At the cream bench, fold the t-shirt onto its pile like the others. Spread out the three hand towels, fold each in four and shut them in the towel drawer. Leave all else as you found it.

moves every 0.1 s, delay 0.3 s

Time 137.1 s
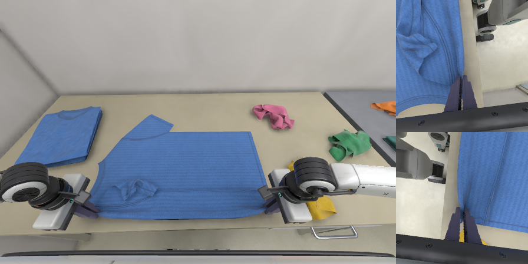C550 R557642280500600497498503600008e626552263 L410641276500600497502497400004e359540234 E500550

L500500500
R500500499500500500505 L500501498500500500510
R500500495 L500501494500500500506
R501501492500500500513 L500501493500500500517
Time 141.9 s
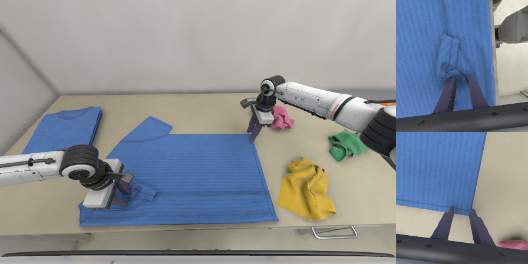C550 R560639362500600500498500600038e591553296 L432641290500600498502498400025e368549262 E500550

hold
L500502499
hold
L500501499499500500493
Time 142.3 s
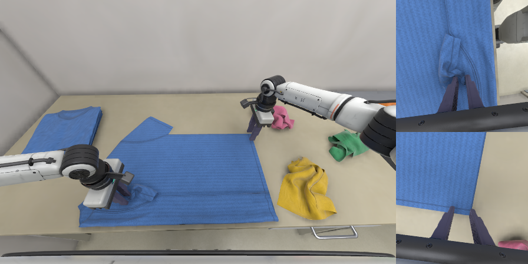C550 R560639362500600500498500600038e591553296 L432641290500600498502498400018e368548262 E500550

hold
hold
hold
L499502500499500500496
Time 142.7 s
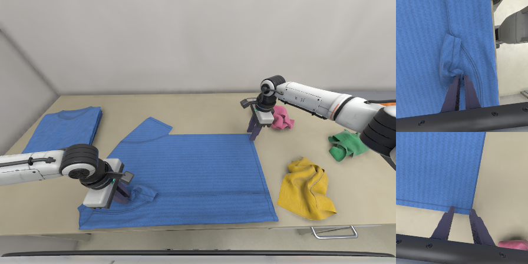C550 R560639362500600500498500600038e591553296 L432641290500600497502497400011e368548262 E500550

hold
hold
hold
hold
hold
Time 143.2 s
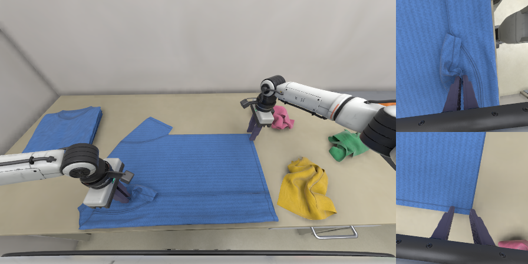C550 R560639362500600500498500600038e591553296 L432641290500600497502497400006e368548262 E500550

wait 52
L500492503497500500500
L499483508495500500500
L499483512494500500495
L500486514493500500500
L500488516493500500500e509493517
L500490519493500500500
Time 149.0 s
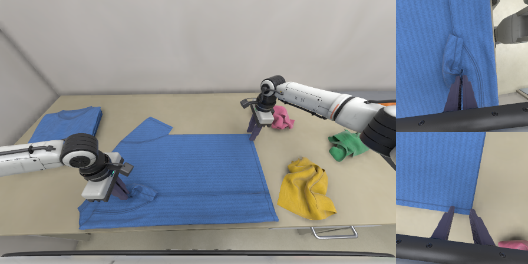C550 R560639362500600500498500600038e591553296 L432635294500599489502489401005e369547264 E500550

L499493522493500500500
L500496522493500500500
L500498514
hold
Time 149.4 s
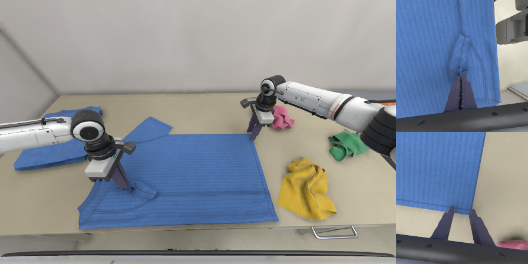C550 R560639362500600500498500600038e592553296 L431632302501598479502479402003e373545272 E500550

hold
hold
hold
L499504513493500500500
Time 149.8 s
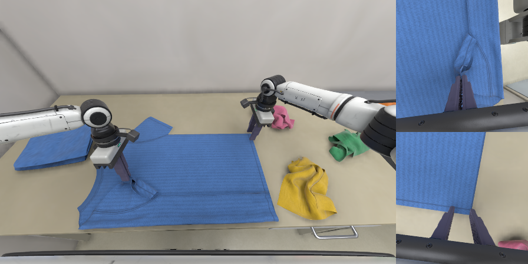C550 R560638362500600500498500600038e592553296 L432631305500597476502476403003e376545275 E500550

L498508526487500500500
L499512531485500500500
L499514529487500500510
L499513524491500500504
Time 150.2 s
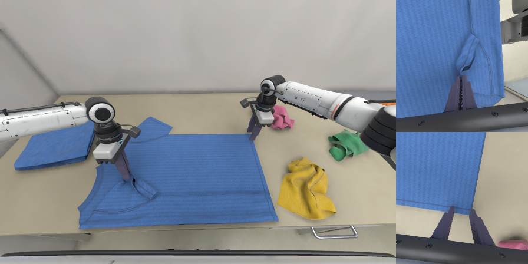C550 R560638362500600500498500600038e592553296 L431633311501594466502466406003e381547282 E500550

L499510518494500500514
L499506512
L499502508501500501517
L499500506
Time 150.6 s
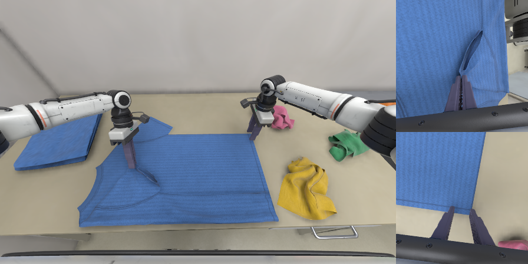C550 R560639362500600500498500600038e592553296 L431638321502587451501451413011e396553292 E500550

L499499507503500500519
L500496512507500500500
L499492517510500501504
L499488523513500500500e490485497
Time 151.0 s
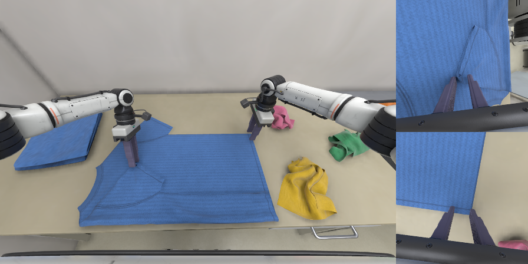C550 R560639362500600500498500600038e592553296 L431638325501589454501454411035e398553293 E500550

L499487528514500500500
L498488529512499500500
L497490530510500500500
L495492531510500500500
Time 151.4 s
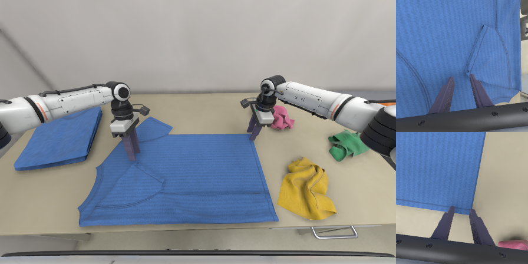C550 R560639362500600500498500600038e591553296 L430634335501595469502469405039e395548292 E500550

L494493531510500500500
L493494530509500501500
L494496530509500501500
L495500529508500500500e508497506
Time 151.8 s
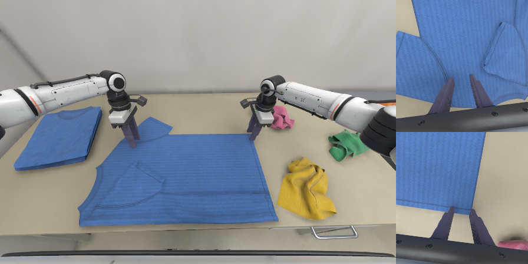C550 R560639362500600500498500600038e591553296 L428630350501599486502486401039e395546293 E500550

L496503528506500500500
L497508528504500500500
L498515527503500500500
L498520527503500500500
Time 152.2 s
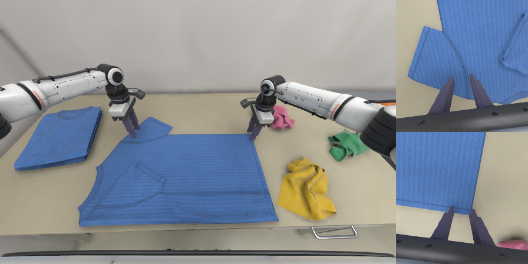C550 R560639362500600500498500600038e592553296 L426629361500600495502495400039e400545296 E500550

L498521524503500500500
L499513515
L499504505501500501500
hold
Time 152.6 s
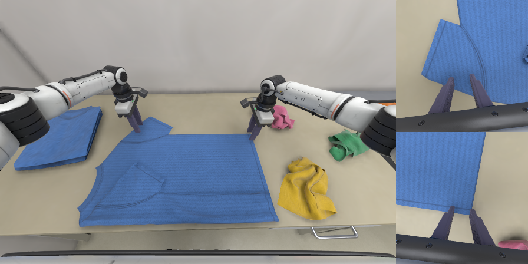C550 R560639362500600500498500600038e592553296 L425638373501600499502499400039e414552301 E500550

hold
R499506499 L498508501
R499512498 L496515502
R500512499 L497514501
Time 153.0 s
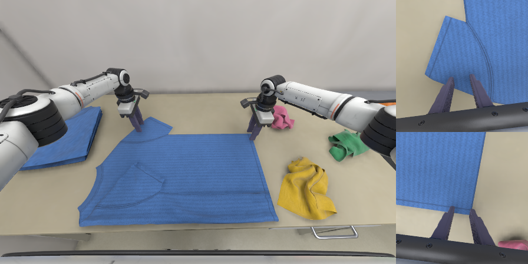C550 R560639362500600500498500600038e592553296 L425638374500600500502500400039e416552301 E500550

R500509500 L499508501
R500504500 L500504500
hold
hold
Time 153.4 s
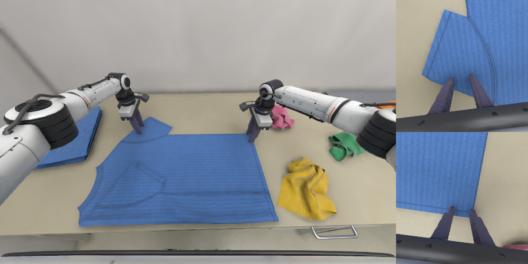C550 R560643362500600500498500600038e591555297 L423643375500600500502500400039e422556302 E500550

R500503499500500500490 L500503498500500500490
R500503497500500500490 L500503497500500500490
R500503496500500500490 L500503496500500500490
R501503496 L500503496
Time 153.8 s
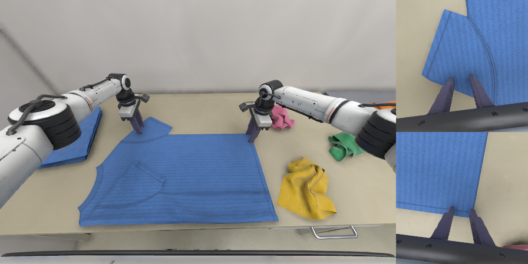C550 R559643362500600500498500600038e591555296 L423643374500600500502500400039e420555302 E500550

R501503496500500500490 L500503496500500500490
R501503496500500500490 L500503496499500500490
R501503497500500500490 L500503496499500500490
R501503497500500500491 L500503496500500500490
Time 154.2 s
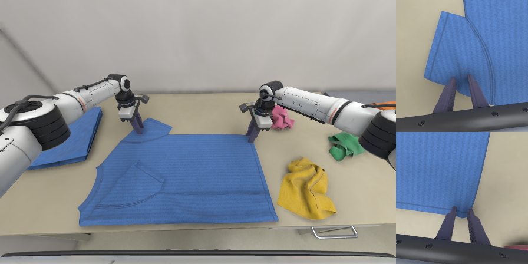C550 R560643360500600500498500600018e592555296 L423643373500600501502501400020e416555301 E500550

R500503496500500500495 L500503496
R500503496500500500495 L500503496499500500495
R501503496 L500503496499500500495
R501503496 L500503496
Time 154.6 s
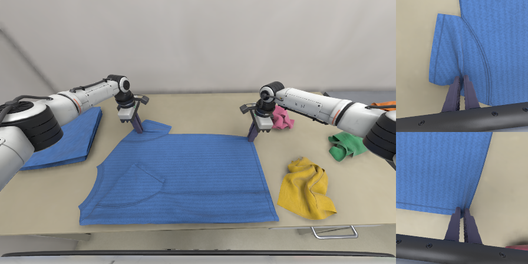C550 R559643359499600500498500600006e594555295 L424643372500600501502501400009e413555300 E500550

hold
hold
L500503498499500500490
hold
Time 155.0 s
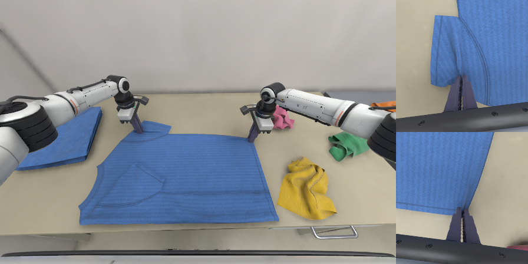C550 R560643358499600501498499600005e595555294 L424643371500600501502501400004e411554299 E500550

R500502498 L500501498
R500495495 L500491495
R501487493 L500480491500500500500e478484495
R501484492502500500500 L500473488501500500500
R500486491504500500500 L500474484502500500500
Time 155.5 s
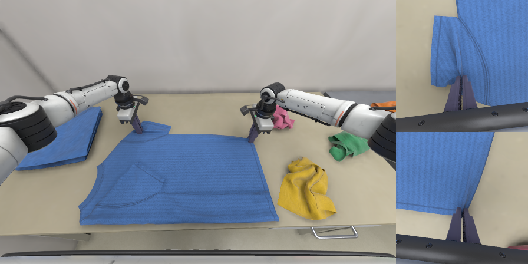C550 R559642357500600500498500600005e596554293 L424641369500600500502500400004e409553298 E500550

R500489491505500500500 L500477482502500500500
R500490491505500500500 L500478480502500499500
R500492490505500500500 L500480479502500499500
R500494489506500500500 L500483478503500500500
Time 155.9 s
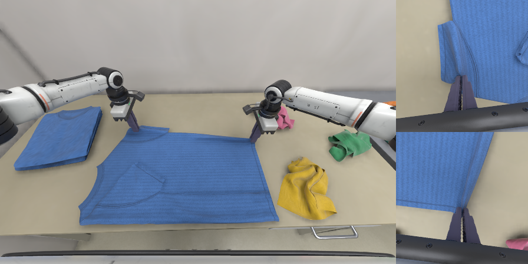C550 R560635352500600507498493600005e603551290 L424629362500600504502504400004e396546293 E500550

R501494488506500500500e516493487 L501485476503500500500
R501494487506500501500 L501487474503500500500
R500496486506500500500 L501489473503500500500
R500497486506500500500 L501491472503500500500
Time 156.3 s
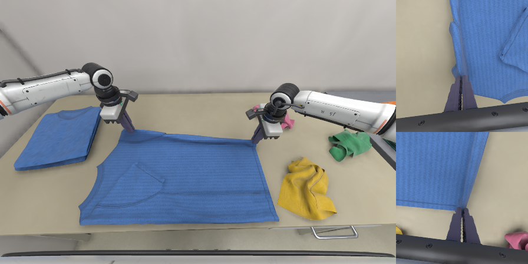C550 R560633348500599515498485599005e610549284 L424622353500600508502508400004e384541285 E500550

R501498487507500500500 L500495472503500500500e482494479
R501500487507500500500 L500499472503500500500
R500502486506500500500 L501503472503500500500
R500503487506500500500 L501508472503500500500
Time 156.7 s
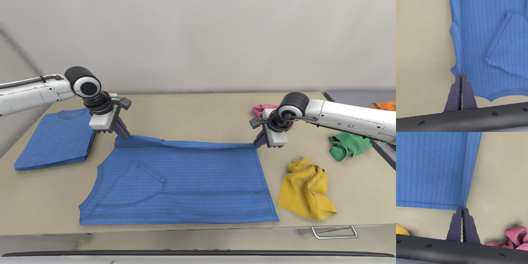C550 R560631342499597525498475597005e616548278 L424618341499599514502514401004e375539276 E500550

R500504488506500500500 L501510472503500500500
R501504487506500500500 L500511473503500500500
R501505488506500500500 L500513475503500500500
R500506489506500500500 L500515477503500500500
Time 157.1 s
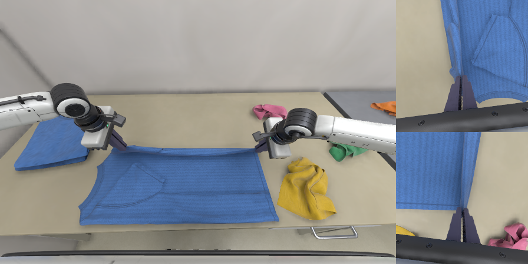C550 R560632336499594535498465594005e621549272 L424621328499598520502520402004e369540267 E500550

R500507490505500500500 L500518478502500500500
R500508490504500500500 L501520481502500499500
R500509491504500501500 L501523482503500500500
R500509492503500501500 L500523484503500500500
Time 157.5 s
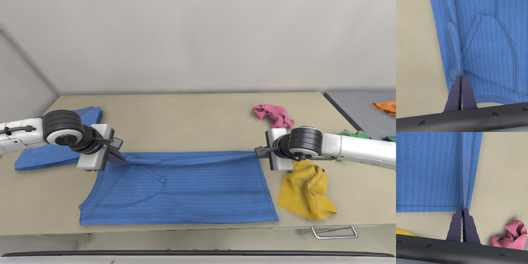C550 R560635331499590544498456590005e623551267 L425629317499597524502524403004e366542259 E500550

R500506495502500500500 L500514491
hold
hold
hold
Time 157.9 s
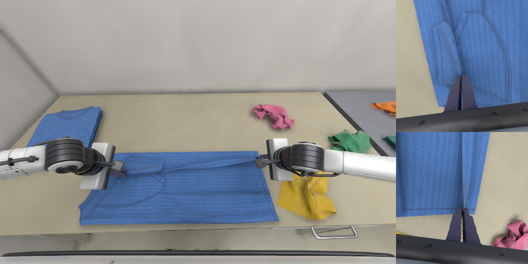C550 R560638328498588547498453588005e624553264 L425636311500596528502528404004e365545256 E500550

L500500500
hold
R500500500500500500510 L500500500500500500510
R500502497499500500503 L500502496500500500504
R500504492499500500513 L500506490499500500514
R501504490499500500500 L500506488498500500500
R501501492498500500520 L501503492498500500525
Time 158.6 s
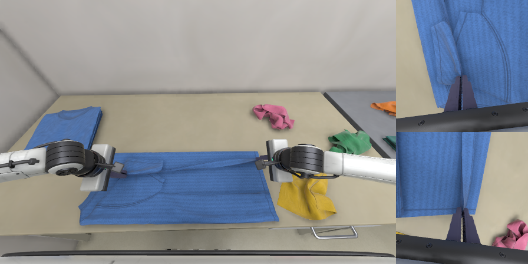C550 R560638328499588547498453588005e624553264 L425636311500596527502527404004e365545256 E500550

R500499494497500500500 L500500494497500500500
R500499495498500500517 L500499495496500500519
R500497492495500500500 L500497493496500500500
R500494488491500500504 L501495489494500500505
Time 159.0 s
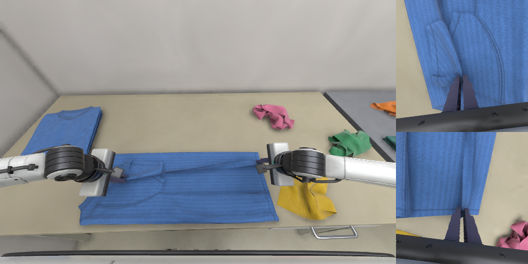C550 R560639324499590544498456590029e625553263 L425638307500597524502524403029e365546255 E500550

R500489486488500499500 L500490487493500500500
R501485483486500499500 L500485488493500500500e499491500
R501482483487497499500 L501482492493497500500
R502481484488492499500 L503481497494492499500
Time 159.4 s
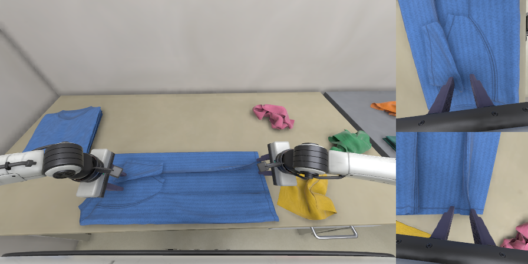C550 R561637320499594535498465594040e625550264 L425636303500599517502517401040e364544255 E500550

R503481487489489499500e500487502 L506480501495489499500
R504480489490489498500e499487504 L508478505495489500500
R505479490490489498500 L510476509495489500500
R506479491489489499500 L512474513496489499500
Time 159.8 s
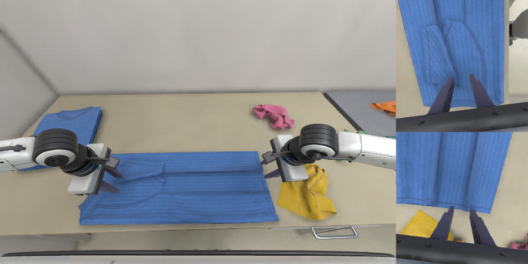C550 R561628312499599515487485598040e626545265 L426627300500600507513507401040e365541257 E500550

R505484494492493499500 L510480511497492499500
R502493497497497499500 L505491505
hold
hold
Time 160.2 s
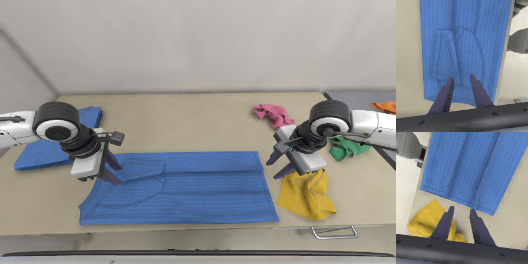C550 R564619308499600501473499596040e625541266 L431617305500600500528500404040e368539264 E500550

hold
B500500495
B500500483
B500500467
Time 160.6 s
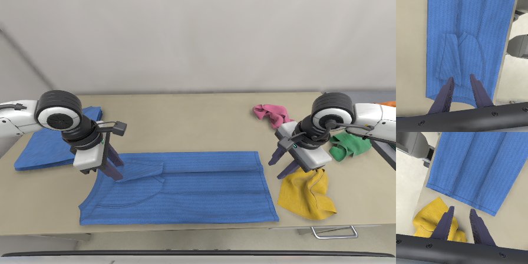C550 R564619308500600500472500596040e625541266 L431616305500600500528500404040e368538265 E500550

L501500500 B500500452
R501500500 B500500441
L501500501 B500500435
R501500499 B500500434
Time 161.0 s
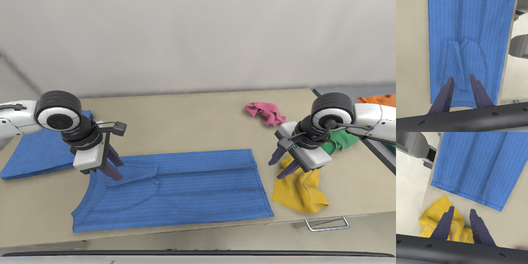C550 R564619308500600500472500596040e626541266 L431616305500600500528500404040e368538265 E500550

B500500438
R500500500 B500500446
B500500458
B500500474
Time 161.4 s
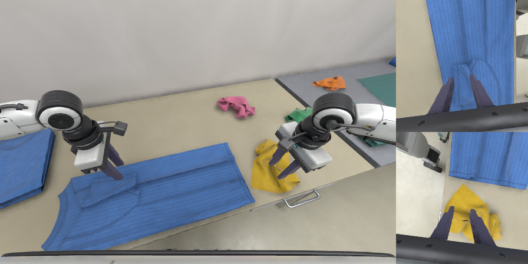C550 R564619308500600500472500596040e626541265 L431616305500600500528500404040e369538265 E500550

R499500500 L499500499 B500500490
R498500501
hold
hold
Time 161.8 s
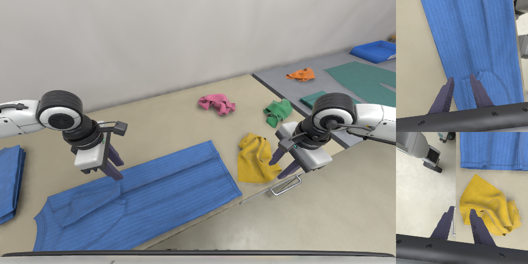C550 R564619308500600500472500596040e625541265 L431616305500600500528500404040e368538265 E500550

L500500500
hold
hold
R493500499500507500500 L513500510500507500500
R486500498500515500500 L526500519500515500500
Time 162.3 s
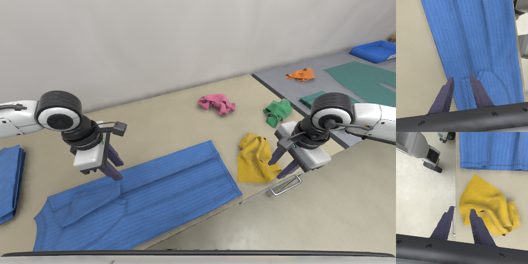C550 R564619308500600500472500596040e625541266 L431616305500600500528500404040e368538265 E500550

R483501499500517500500 L531501523500517500500
R483502498500517500500 L530501522500517500500
R484502497500517500500 L530501521500517500500
R484501497500517501500 L531501521501517500500
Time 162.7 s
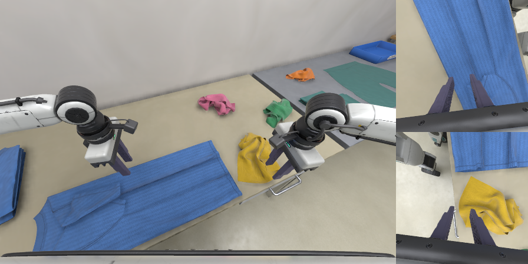C550 R559619307500600500489500599040e623542270 L440616312500600500511500401040e375539275 E500550

R484501498500517501500 L531502520501517500500
R485502498500517500500 L531502519500516499500e528498523
R485503498500516500500e490502512 L531503518500516499500
R485503497500516500500 L531502518501517500500
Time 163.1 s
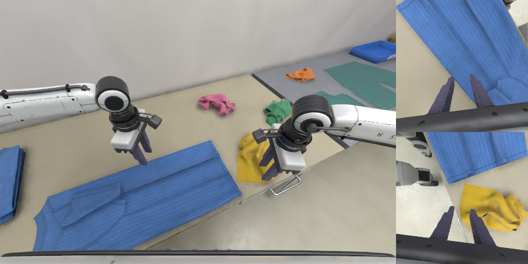C550 R552620306500600500516500599040e619544275 L454617321499600500484500401040e387540288 E500550

R486502498500517500500 L531503516501517500500
R486504497500517500500 L532504515501516500500
R486505497500517501500 L533505514500516500500
R486506497500517501500 L533507514500517499500
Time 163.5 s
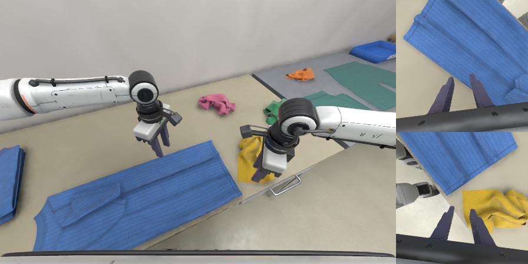C550 R545621305501600500541500591040e615545280 L468618329500600500459499409040e401540297 E500550

R486508498500517500500 L532510514501517499500
R486511497500517500500 L532512514501517500500
R487513497500517500500 L533514514501517500500
R488514497500517500500 L533516513501517499500
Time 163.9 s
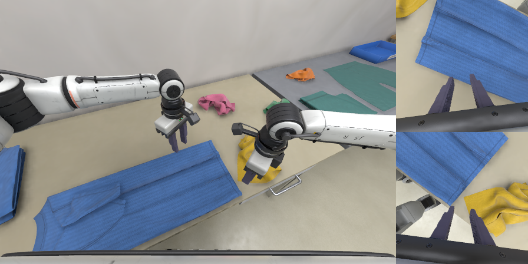C550 R538624304500600500566500575040e611548284 L484622336500600499434499425040e416543303 E500550

R487514498501517500500 L532518514501516499500
R487516497500516501500 L532519514501516500500
R488517497500516501500 L533519513501517500500
R490516497500516500500e490509505 L531519512501516499500
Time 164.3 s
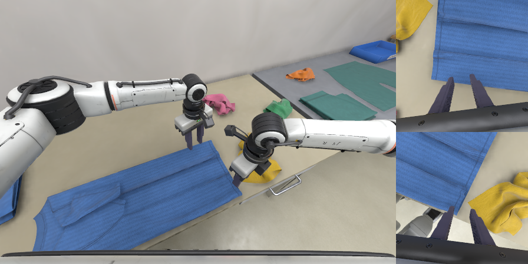C550 R532631303500600500583500556040e606553287 L499630342500600499417500444040e433548305 E500550

R493510498500510500500 L518512508501510499500
L505504503
hold
hold
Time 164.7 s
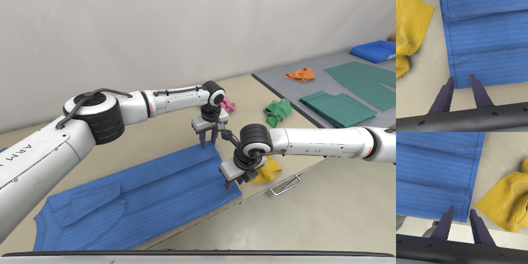C550 R528636301500600500592500540040e601557289 L509636346500600499408500460040e449553303 E500550

R497507499 L500506499
R493513499 L499513498
R494513499 L499514498
R497510499 L500511499e503503499
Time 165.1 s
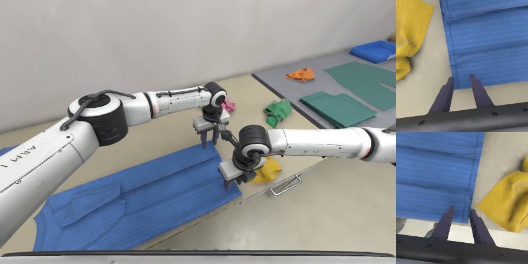C550 R528637301500600500592500540040e601558289 L509637346500600500408500460040e449553303 E500550

R499508500 L501507499e504500500
R500506500 L500505500
hold
L500503500
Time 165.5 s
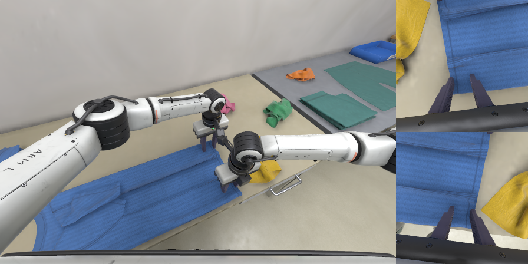C550 R526642301500600500592500540040e599561290 L509642346500600500408500460040e450555302 E500550

R500503500
hold
R500503500500500500490 L500503500499500500490
R499503499500500500490 L499503499499500500490
R498503499500500500490 L498503499500500500490
R497503499 L497503499
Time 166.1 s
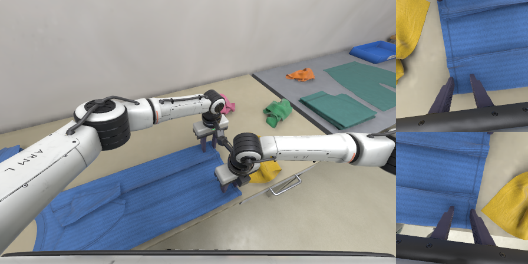C550 R526642301500600500592500540040e599561290 L509642346500600500408500460040e451555303 E500550

R498503498500500500490 L496503499500500501490
R497503498 L496503498
R497503498499500500490 L496503498499500500490
R498503498499500500490 L496503499499500500490
